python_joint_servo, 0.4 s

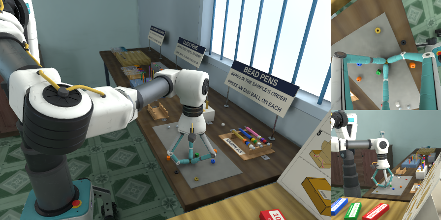R joints 55 56 -69 107 66 -85 -83, 543 -317 -18, 2 -1 -100, -66 75 -2, 7, tips 0 -8 168, 10 6 168, -10 5 168. Torso joints 347. Base. Camera 332 -883 506, 19 87 -46, 98 -22 0
arm.servo_j([0.960, 0.986, -1.212, 1.869, 1.155, -1.485, -1.454])
arm.gripper.move(0.007)
arm.move_thumb(0.000, -0.008, 0.168)
arm.move_index(0.010, 0.006, 0.168)
arm.move_middle(-0.010, 0.005, 0.168)
torso.move(0.347)
base.move(0.000, 0.000, 0.000)

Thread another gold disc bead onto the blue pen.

arm.servo_j([0.969, 0.988, -1.207, 1.878, 1.164, -1.499, -1.449])
arm.gripper.move(0.000)
arm.move_thumb(0.000, -0.003, 0.165)
arm.move_index(0.004, 0.002, 0.164)
arm.move_middle(-0.003, 0.003, 0.164)
